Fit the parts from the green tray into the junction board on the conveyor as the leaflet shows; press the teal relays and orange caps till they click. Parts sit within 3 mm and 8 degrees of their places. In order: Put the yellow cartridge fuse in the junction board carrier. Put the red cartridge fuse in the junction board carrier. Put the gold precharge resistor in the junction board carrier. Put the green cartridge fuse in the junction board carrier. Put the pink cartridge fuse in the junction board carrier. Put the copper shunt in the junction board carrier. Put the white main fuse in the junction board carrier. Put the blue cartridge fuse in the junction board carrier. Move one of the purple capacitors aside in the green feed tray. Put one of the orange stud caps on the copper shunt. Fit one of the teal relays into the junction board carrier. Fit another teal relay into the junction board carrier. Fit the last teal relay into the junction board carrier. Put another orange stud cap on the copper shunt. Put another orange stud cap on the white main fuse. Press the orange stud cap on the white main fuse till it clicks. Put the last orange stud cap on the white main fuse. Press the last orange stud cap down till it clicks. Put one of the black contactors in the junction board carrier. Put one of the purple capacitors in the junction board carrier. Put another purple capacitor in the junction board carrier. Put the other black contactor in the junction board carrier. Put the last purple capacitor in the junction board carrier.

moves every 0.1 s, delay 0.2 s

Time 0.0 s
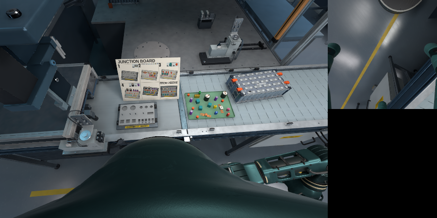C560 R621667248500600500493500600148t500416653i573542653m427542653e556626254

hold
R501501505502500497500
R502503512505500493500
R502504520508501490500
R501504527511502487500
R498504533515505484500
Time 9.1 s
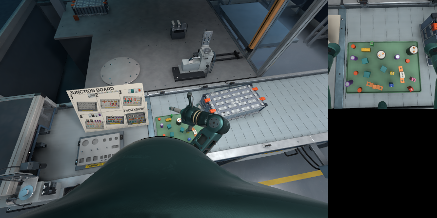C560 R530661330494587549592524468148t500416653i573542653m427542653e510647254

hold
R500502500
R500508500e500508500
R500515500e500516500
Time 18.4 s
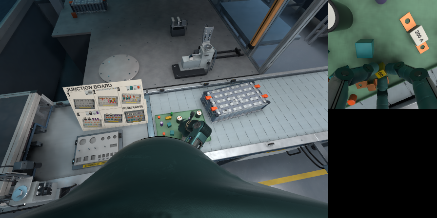C560 R533704318500600500561500421012t500485653i512507651m487508653e505648250

R500495500
R499487500t500506497i497498498m508495496
R495479499500498500500i497498499
R488475497500495500500
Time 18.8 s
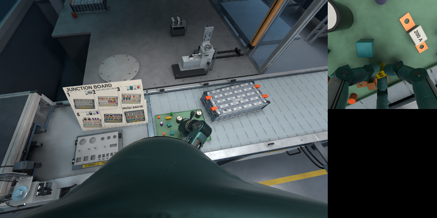C560 R533701318500600500561500421010t500486652i510506651m487507652e505648250

R477478494499490500500m507495496
R464486490499484500500t500507497i495497497m509495495
R452493487500479501500m510494495
R444498485500476501500t500509496i493496496m511493494
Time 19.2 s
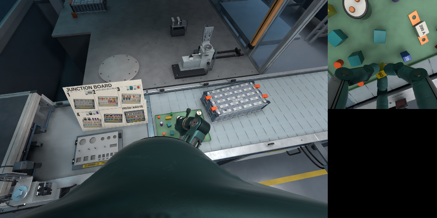C560 R523693315501600500572499430011t500486652i511506651m487507652e502648247

R440500484500474501500i494496497m511493494
R439500483500473501500m511493494
R439500483500473501500m511493494
R439500484499473501500
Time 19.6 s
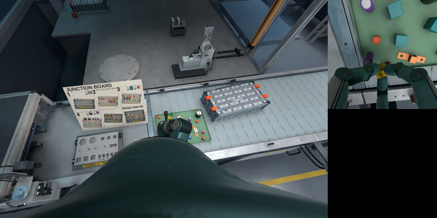C560 R498692309501600500593499462010t500486652i510506651m488507652e499648239

R439500484499474501500
R439500484500474501500
R438500484500473502500
R439500485499473502500
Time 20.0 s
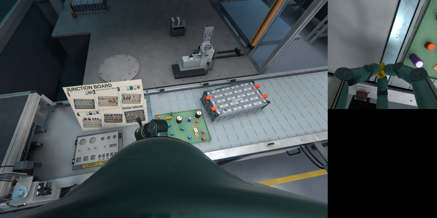C560 R472692301502600500600498501010t500486652i510506651m488507652e501648238

R442500485499475501500
R446500486500477501500
R451500488500479502500i495496497m510493494
R457500489499482502500i495496497m510492494
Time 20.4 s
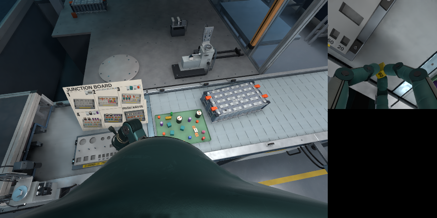C560 R447692294502600500592498538010t500486652i510506651m488507652e498648247

R463501491499485501500i495496497m510492494
R469502492499487501500i495496497m510492494
R478504494500490501500i495496497m510492494
R487507497500494501500t500507497i496497498m508493495
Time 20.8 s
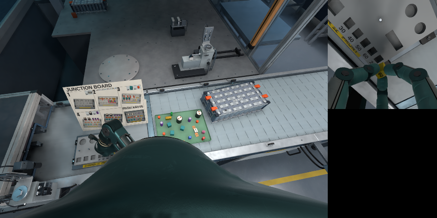C560 R431692290501600500581499559010t500486652i510506651m488507652e490647254

R494506499t500506497i498498499m507494496
Ri498498499m507494496
R500501500i498498499m507494496
Ri498498498m507494496
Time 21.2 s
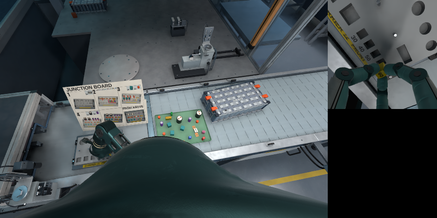C560 R427694289500600500577500563011t500486652i511506651m488507652e488647255

Ri498498498m507494496
R500501501500499500500i498497498m507494496
R498502501i498498499m507494496
R498503501i498498499m507494496
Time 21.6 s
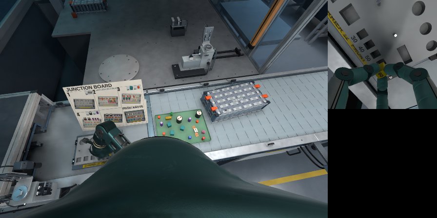C560 R427695289500600500577500564011t500486652i511506651m488507652e488647255

R499504500i498498499m507494496
R500504500i498497499m507494496
R500503500i498497499m507494496
Ri498497499m507494496
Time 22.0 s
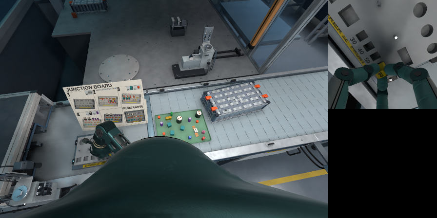C560 R427697290500600500577500564011t500486652i511506651m488507652e487646255

R501501500i498497499m507494496
R501502500i498497499m507494496
R500503500i498497499m506494496
R500504500i498497499m506494496
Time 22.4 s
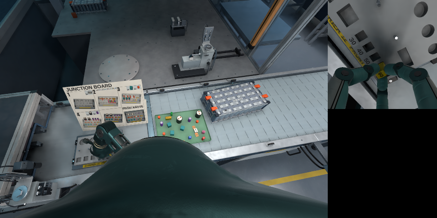C560 R427697290500600500577500564011t500486652i511506651m488507652e488646255

R500505500i498497499m507494496
R500506500i498497499m507493496
R500505500i498497498m507493496
R501503500i498497498m507493496
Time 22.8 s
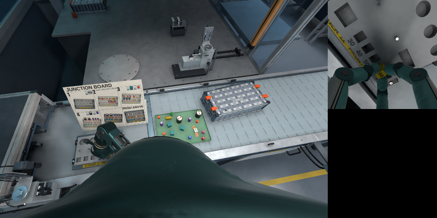C560 R427699290500600500577500564011t500486652i511506651m487507652e488646255

Rt500507497i498497499m507493496
Rt500508496i497496498m508492495
Rt500509496i495496497m509492494
Ri495495497m509491494
Rt500505498i498498498m505496497
R501501500500499500500t500499500i500500501m500500501
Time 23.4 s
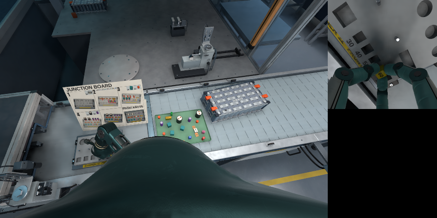C560 R426700290500600500577500564010t500486652i510506651m488507652e488647255

Ri501501500m499501500
Rt500498500i502501500m498501500
Rt500498500i502501500
R500499499t500498500i503502500m497501500
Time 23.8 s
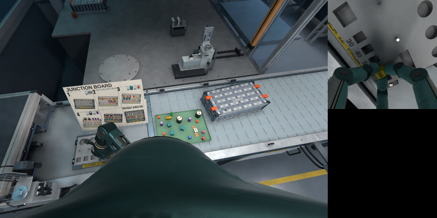C560 R427700290500600500576500565014t500484652i512507651m486508652e488646255

R500495499t500494500i505503501m495503500
R500487500t500495500i505503501
R506483503500503500500t500497500i505503501
R516484508499506500500
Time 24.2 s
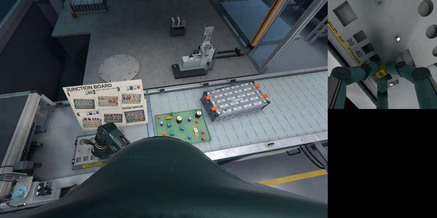C560 R427698290500600500576500565024t500478652i516509652m482510652e488646255

R528489512499509500500
R538494516499512500500
R547498518499515499500
R552499520500517499500
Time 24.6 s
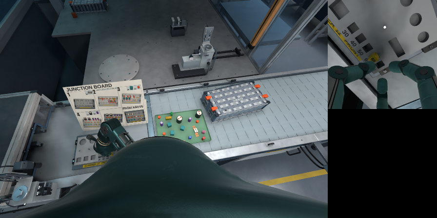C560 R438692294499600499584501554028t500478652i519511652m481511652e493647253

R556500520500519499500
R559501520500520499500
R560502518500521498500
R560502517500521498500
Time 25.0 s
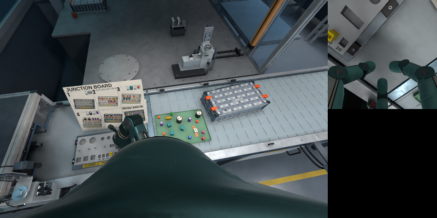C560 R458692302499600498595502532028t500478652i519511652m481511652e499648247

R560502516500521498500
R561501515501522498500
R562500513501523498500
R562500511500523498500
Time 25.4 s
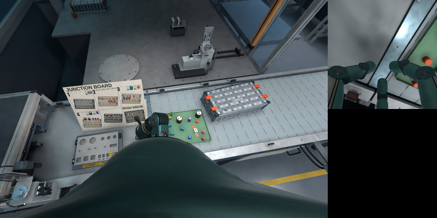C560 R485693309499600498600501501028t500478652i519511652m481511652e500648246

R562500509500522499500
R563500508500522499500
R563500507501523498500
R562499506500523498500
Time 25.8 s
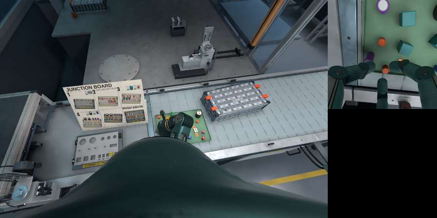C560 R511693313498600498595501468028t500478652i519511652m481511652e503648250

R558499504500521498500
R554499503500519498500
R549499501500517499500
R543498501500515499500
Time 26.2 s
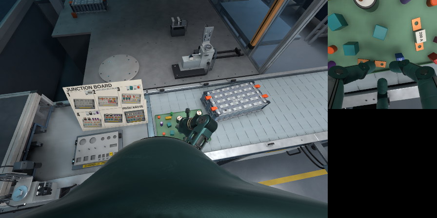C560 R537693314499600499579500439028t500478652i519511652m481511652e511647255

R536499500500513499500
R529499500500511499500
R523500499501509499500
R518501500501507499500
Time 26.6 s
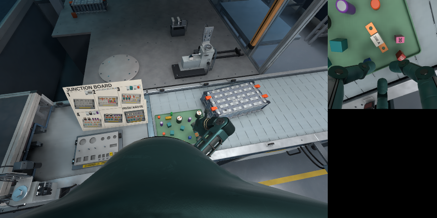C560 R554692314499600499564500423028t500478652i519511652m481511652e518645259

R511502500500504499500
hold
hold
hold
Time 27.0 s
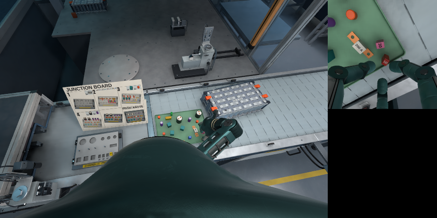C560 R561693314500600500557500418028t500478652i519511652m481511652e520644260

hold
hold
R499509499
R499518498500499500500
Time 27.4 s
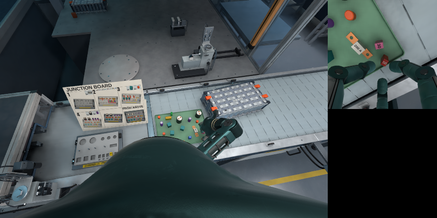C560 R561693314500600500557500418028t500478652i519511652m481511652e520644260

R500522499
R500521500
R500517500
R500512500
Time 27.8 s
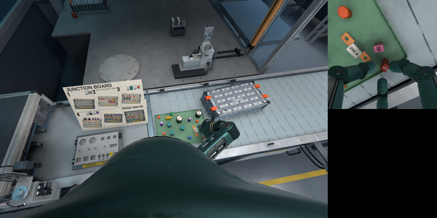C560 R561701314500600500558500419028t500478652i519511652m481511652e520644259

R500506500
hold
hold
hold
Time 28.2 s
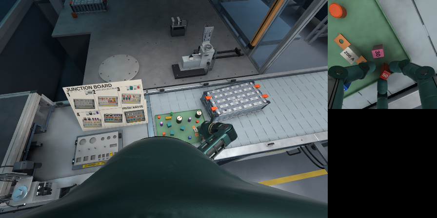C560 R561704314500600500558500419028t500478652i519511652m481511652e519644259

hold
Rt500506500i496498500m505497500
Rt500510500i491495500m509495500
Rt500503499i496498499m504498499
Rt500501500i500500499m501500500
Rt500501500i498499499m502499499
Rt500505499i493496498m507496497
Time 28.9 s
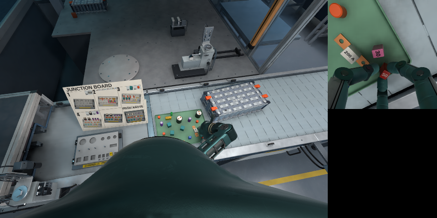C560 R561704314500600500558500419018t500484652i516509653m485509653e519645259

Rt500508497i489494496m511494495
Rt500508496i487493494m513493494
hold
Rm512493494
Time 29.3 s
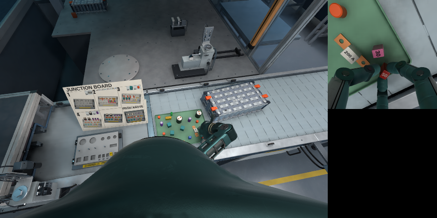C560 R561704314500600500558500419012t500491650i515508652m486508652e519644259

R500496500t500502499
R500488500
R500479500
R500472500
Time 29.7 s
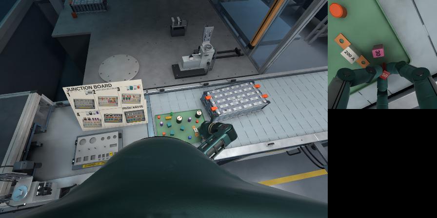C560 R561702314500600500558500419011t500491650i515508652m486508653e519645259

R493470500500499500500
R481472501500496500500
R466480501499492500500
R452490501499489501500
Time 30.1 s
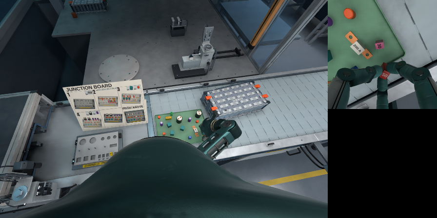C560 R559691314500600500559500419011t500491650i515508652m486508653e518645259

R443498501499487501500
R440501500500486500500
R439501499500485500500
R439502497499485501500m513494493
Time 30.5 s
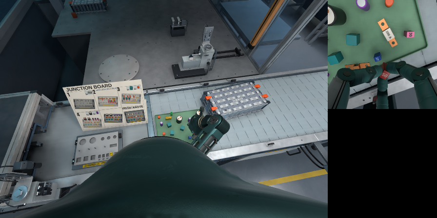C560 R538687315501600499572499431011t500491650i515508652m486508653e508647253

R440502496499486501500m513494493
R441502495500486501500m513494494
R440502493500486501500m513494494
R440501492500486502500m513494494
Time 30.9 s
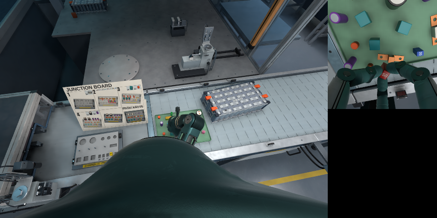C560 R511688313502600498585498448011t500491650i515508652m486508652e501648246

R440500491500485502500m513494493
R440500489500485501500m513494493
R441501487500486501500m513494493
R441501486500486502500m513494493
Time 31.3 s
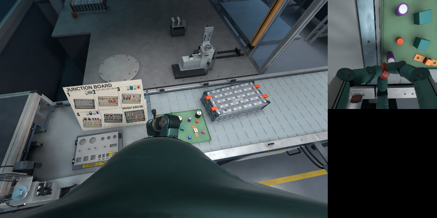C560 R485688310501600498595498468011t500491650i515508652m486508653e500648241

R441500485500486502500i487494493m513494493
R442499484500487502500i487494493m513494493
R443500483500488502500i487494494m513494494
R443500481500489502500t500501500i487494494m513494494
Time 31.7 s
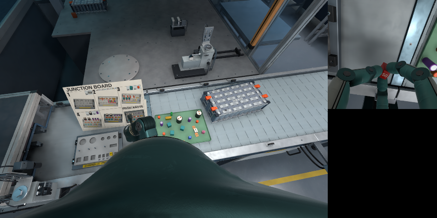C560 R460688303502600499599498489011t500491650i515508652m486508652e500648244

R447501481500490501500i487494494m513494494
R452501482500490501500i487494493m513494493
R458502484500492502500t500502499i487494494m513494493
R463503486501494502500i487494494m513494493
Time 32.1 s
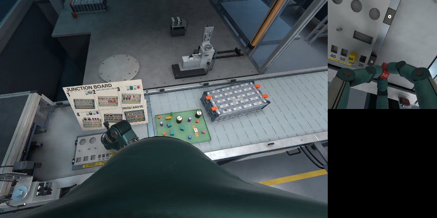C560 R437688295502600499600499505011t500491650i515508652m486508653e495648249

R471507488501495501500i487494494m513494493
R479512491500496501500i487494493m513494493
R488515495i487494493m513494493
R495514499i487494493m513494493
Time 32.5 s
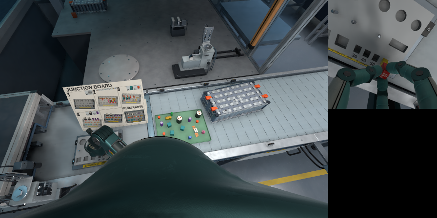C560 R422691289501600500599499515011t500491650i515508653m486508653e490647251

R499510500i487494494m513494493
Ri487494494m513494493
Ri487494494m513494493
R500500500i487494493m513494493
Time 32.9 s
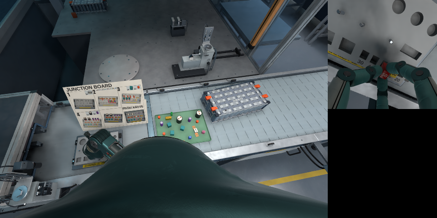C560 R420696288500600500599500516011t500491650i515508652m486508653e490647251

Ri487494493m513495493
R500501500500499500500i487494493m513495493
R500501501500498499500i487494493m513495493
R499501501i487494494m514495493
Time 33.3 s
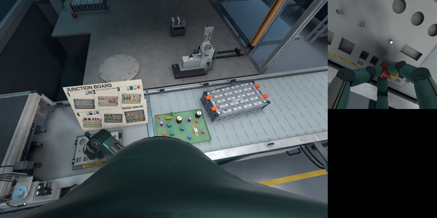C560 R420696288500600500599500517011t500491650i514508652m486508652e490647251

R499502500i487494494m514495493
R500502499i487494494m514495493
R501502499i487494493m514495493
R501502500i487494493m514495493
